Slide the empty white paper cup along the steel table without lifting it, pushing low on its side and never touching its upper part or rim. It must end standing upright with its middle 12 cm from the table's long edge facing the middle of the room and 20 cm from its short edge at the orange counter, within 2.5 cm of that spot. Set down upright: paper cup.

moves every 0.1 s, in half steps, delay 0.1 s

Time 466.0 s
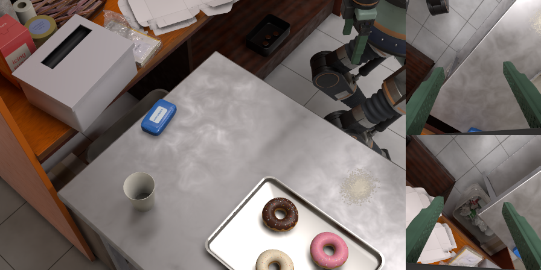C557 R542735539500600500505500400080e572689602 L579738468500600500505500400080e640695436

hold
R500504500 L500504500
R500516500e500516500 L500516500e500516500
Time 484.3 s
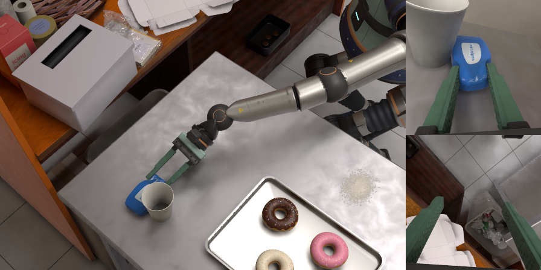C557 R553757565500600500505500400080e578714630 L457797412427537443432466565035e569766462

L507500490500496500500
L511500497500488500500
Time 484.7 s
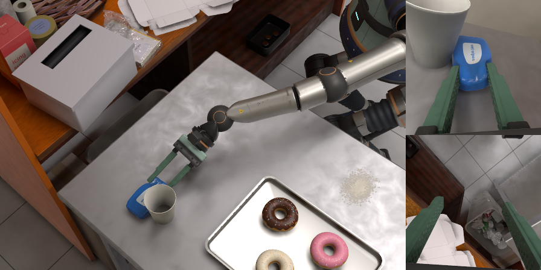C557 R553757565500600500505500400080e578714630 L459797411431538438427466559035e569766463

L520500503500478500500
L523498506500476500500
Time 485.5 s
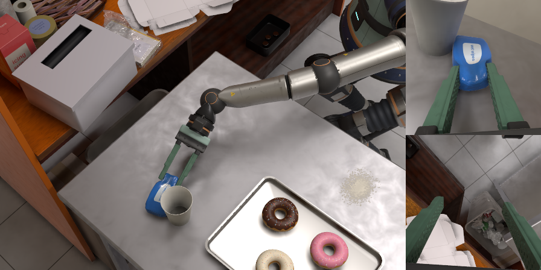C557 R553757565500600500505500400080e578714630 L467798413451538422414465537035e566766469

hold
hold
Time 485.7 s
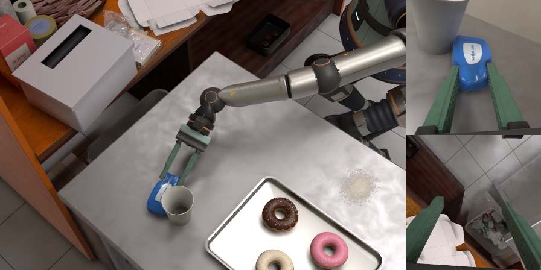C557 R553757565500600500505500400080e578714630 L467798413451538421414465537035e566766469

hold
L493500501
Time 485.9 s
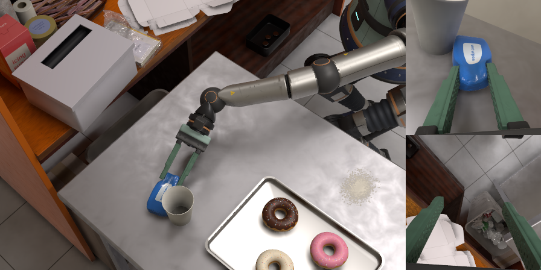C557 R553757565500600500505500400080e578714630 L467797413451538421414466537035e566766469

L487502498500502500500
L489502489500508500500
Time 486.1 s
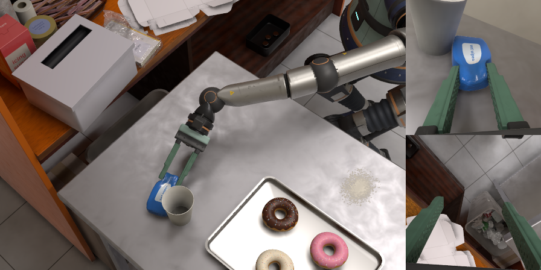C557 R553757565500600500505500400080e578714630 L465798414451538421414466537035e565768472

L493500479499512501500
L495498472499514501500
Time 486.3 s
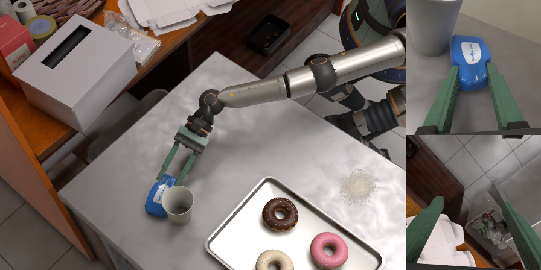C557 R553757565500600500505500400080e578714630 L465798412448538423415466540035e565768471

L493500476500516500500
L493498476500512500500
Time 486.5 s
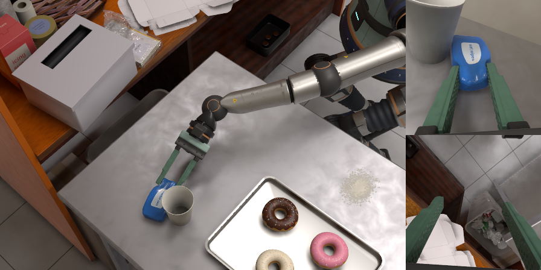C557 R553757565500600500505500400080e578714630 L464798408443537427418466546035e568767466

L496500479
L503502489500500500500
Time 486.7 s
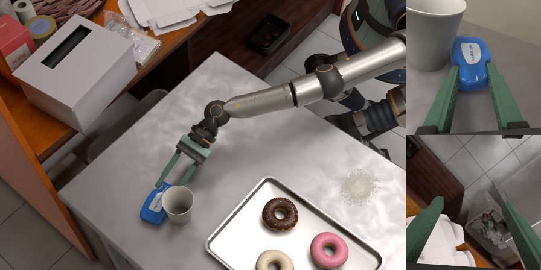C557 R553757565500600500505500400080e578714630 L464798406442537428419466548035e568768466

L510500496500496500500
L514498500500490500500
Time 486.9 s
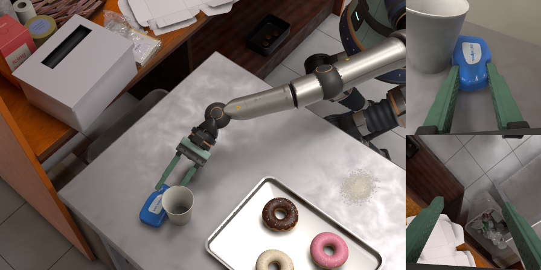C557 R553757565500600500505500400080e578714630 L465798406442537427419466547035e568767464

L516498504500486500500
L518498510500482500500
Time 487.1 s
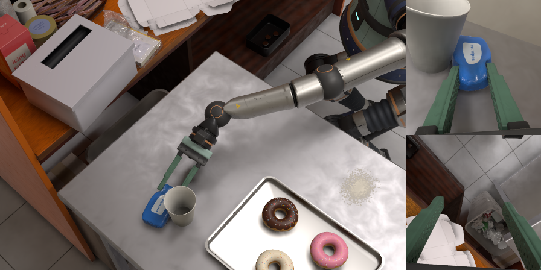C557 R553757565500600500505500400080e578714630 L466798406446537424416466543035e568767465

L521500513500480500500
L522500517500478500500
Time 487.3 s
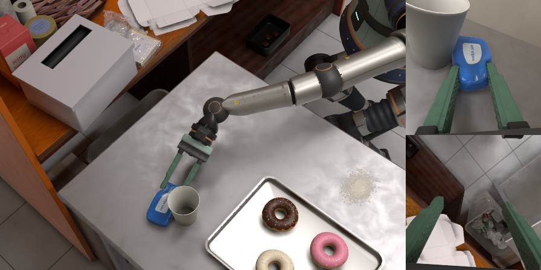C557 R553757565500600500505500400080e578714630 L468797407452537421413465536035e567767467

L524500519500478500500
L524500519500482500500
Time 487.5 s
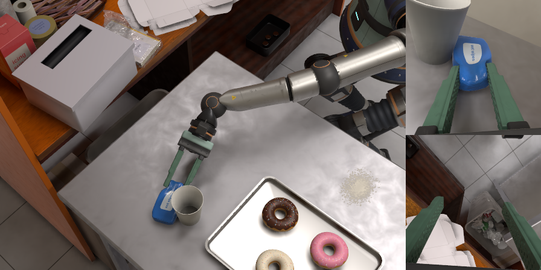C557 R553757565500600500505500400080e578714630 L471797409458537417411465529035e566767470

L521500516500484500500
L515500513500488500500
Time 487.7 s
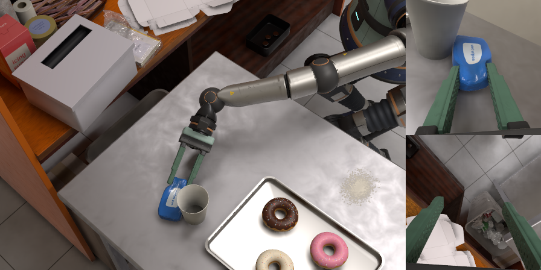C557 R553757565500600500505500400080e578714630 L473797411463537415409465524035e566767470

L508502511500492500500
L504500504
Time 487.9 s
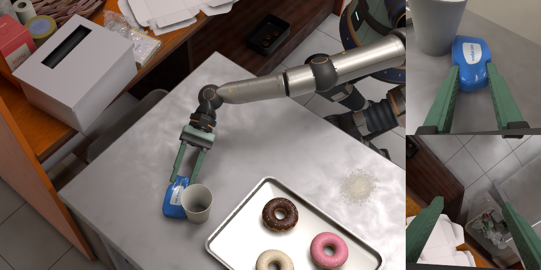C557 R553757565500600500505500400080e578714630 L474798412466537414409465521035e565767472

hold
hold
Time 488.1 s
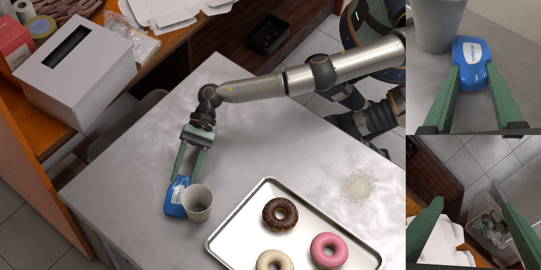C557 R553757565500600500505500400080e578714630 L474798412466537414409465521035e565767472

hold
L490500504500506500500
L480500511500512500500
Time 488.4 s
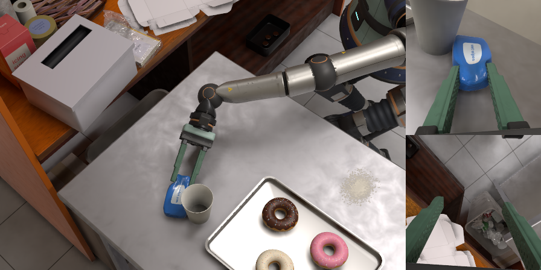C557 R553757565500600500505500400080e578714630 L474798412466537414409465521035e565767472

L480500522500512497500
L486502534499510496500
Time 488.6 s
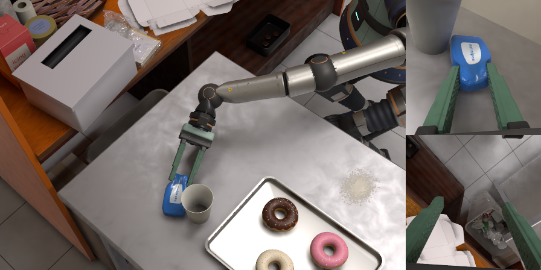C557 R553757565500600500505500400080e578714630 L472798414462537415410466526035e565766471

Re500500500 L485502551497512491500e500480500
L484502563496516490500e499478501
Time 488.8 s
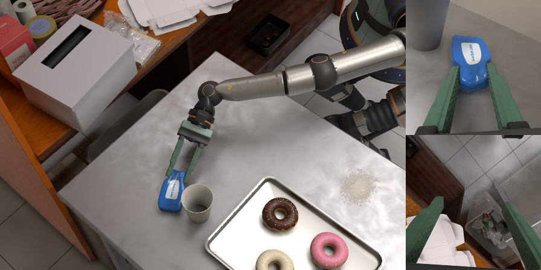C557 R553757565500600500505500400080e578714630 L470798418459538417410468529035e565765471

L482502576494518489500e499478507
L484506580496518487500
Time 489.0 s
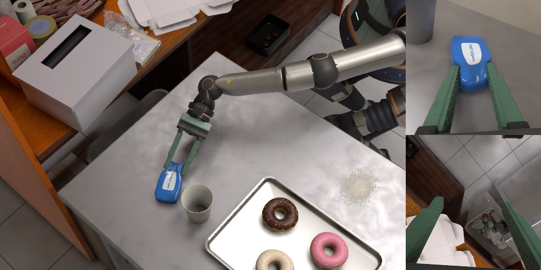C557 R553757565500600500505500400080e578714630 L469798426456538419411472536035e565762472

L484504583494518486500
L485504585494516486500
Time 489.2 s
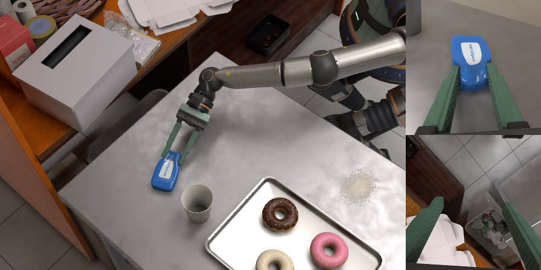C557 R553757565500600500505500400080e578714630 L467799435452539421412477542035e565761474

L489504583493516487500
L491504585493516487500
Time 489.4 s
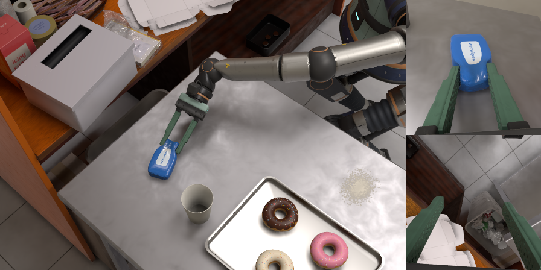C557 R553757565500600500505500400080e578714630 L465799444450539423414483548035e564760476

L492504583493514487500
L494506582493512487500
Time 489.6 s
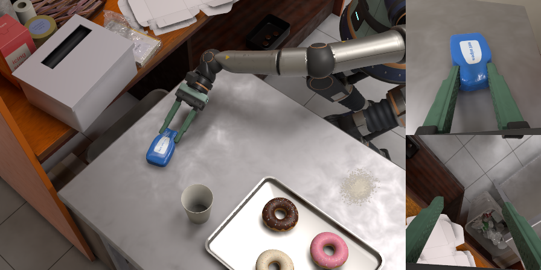C557 R553757565500600500505500400080e578714630 L465799453447539425416489553035e563760480

L495506575493510487500
L498504561496508490500
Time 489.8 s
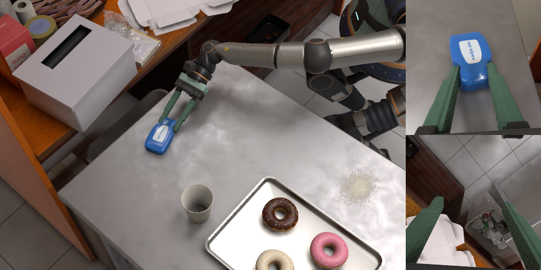C557 R553757565500600500505500400080e578714630 L464800462446540426418494557035e562761484

L498504547497506491500
L500504528497504494500
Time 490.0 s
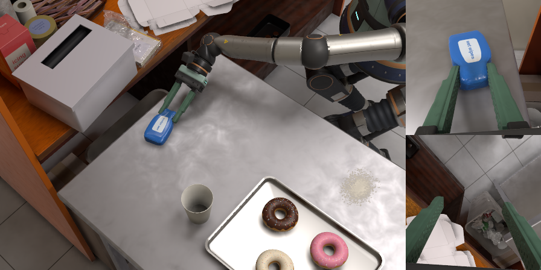C557 R553757565500600500505500400080e578714630 L464800468445540427420498559035e561761487

L500504514
hold
